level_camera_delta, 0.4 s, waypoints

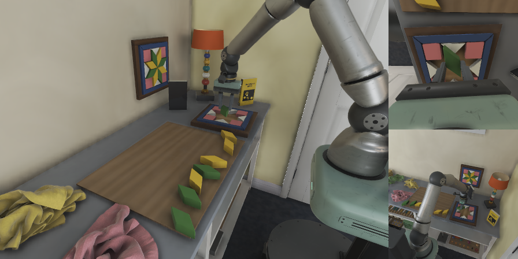R 152 360 925, 0 100 -1, -94 0 35, 35. Base. Camera 446, 1 46 89, 100 -3 0

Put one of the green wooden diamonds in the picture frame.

R518508583501506500494 B500500500
